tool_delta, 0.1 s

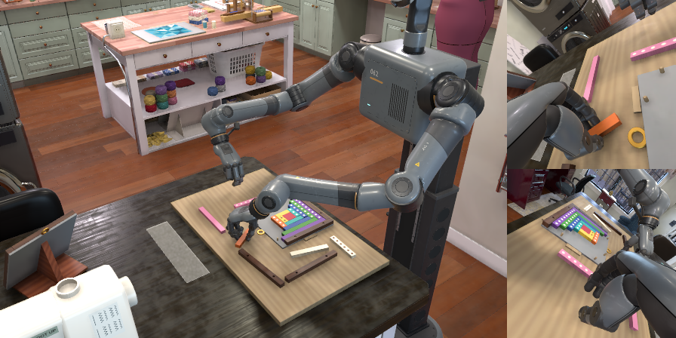R -89 923 1447, 1 100 -3, 48 -3 -88, 23, tips 16 27 124, 25 67 124, 6 67 124, -13 40 67. L -54 962 1180, -3 100 2, 91 4 -42, 14, tips 16 -30 124, 25 -61 125, 6 -62 125, -13 -40 66. Base. Camera 997, -1 52 85, 100 2 0

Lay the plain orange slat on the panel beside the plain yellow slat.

R500500500500500500499t500500500i500500500m500500500r500500500 L499501499500500500486t501491497i500504498m500503498r500500497 B500500500
